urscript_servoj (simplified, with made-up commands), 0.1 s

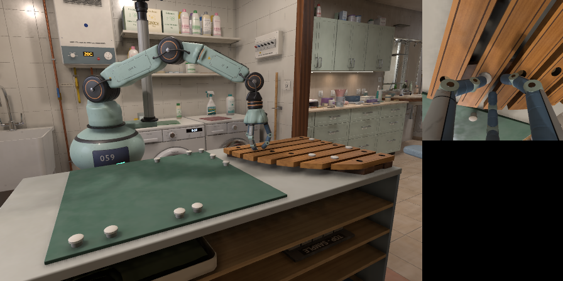R joints -52 60 56 -8 58 56, 420 530 59, 8 1 -100, 100 0 8, 30, tips 0 -21 143, 21 12 147, -21 12 146. Torso joints 317. Base. Camera 1197 -45 294, -88 42 -21, 44 90 -3
servoj([-0.9125, 1.0518, 0.9796, -0.1402, 1.0131, 0.9795])
rq_move(200)
set_thumb([0.000, -0.021, 0.143])
set_index([0.021, 0.012, 0.147])
set_middle([-0.021, 0.012, 0.146])
set_torso([0.317])
set_base([0.000, 0.000, 0.0000])

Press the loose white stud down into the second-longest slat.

servoj([-0.9111, 1.0867, 0.9600, -0.1640, 0.9936, 0.9934])
rq_move(194)
set_thumb([0.000, -0.025, 0.148])
set_index([0.022, 0.013, 0.147])
set_middle([-0.021, 0.012, 0.147])
set_torso([0.316])
set_base([0.000, 0.000, -0.0005])
